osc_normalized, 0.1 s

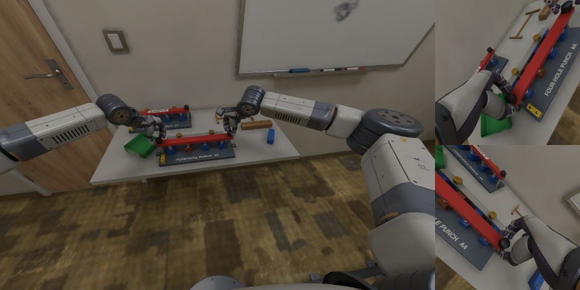R 647 -156 95, 0 0 -100, 98 22 0, 34, tips 15 22 124, 24 71 125, 6 72 125, -10 40 66, -21 39 59. L 647 161 95, 0 1 -100, -88 47 0, 35, tips 15 -22 125, 24 -72 126, 6 -72 125, -10 -40 66, -21 -39 60. Base. Head -9 44. Camera 131 -13 517, 72 -12 -69, -16 -99 0

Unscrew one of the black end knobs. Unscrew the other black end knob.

[0.000, 0.002, -0.003, 0.000, -0.002, -0.250, 0.28, 0.000, 0.000, 0.000, 0.000, 0.000, 0.000, 0.000, 0.000, 0.000, 0.000, 0.000, 0.000, 0.000, 0.000, 0.000, 0.003, -0.002, 0.004, 0.012, 0.005, -0.250, 0.26, 0.000, 0.000, 0.000, 0.000, 0.000, 0.000, 0.000, 0.000, 0.000, 0.000, 0.000, 0.000, 0.000, 0.000, 0.000, 0.000, 0.000, 0.000, 0.000, 0.000]
